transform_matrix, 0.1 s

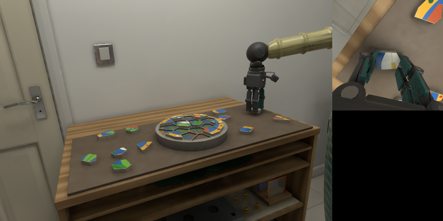R 615 -396 43, -1 0 -100, -19 98 0, 48. Base. Camera 74 440 343, 79 -53 -30, -57 -82 -7
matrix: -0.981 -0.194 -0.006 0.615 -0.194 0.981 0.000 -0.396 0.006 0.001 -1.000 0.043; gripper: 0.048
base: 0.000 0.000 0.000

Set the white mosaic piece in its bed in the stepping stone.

matrix: -0.923 -0.386 -0.006 0.621 -0.386 0.923 -0.001 -0.365 0.006 0.002 -1.000 0.062; gripper: 0.041
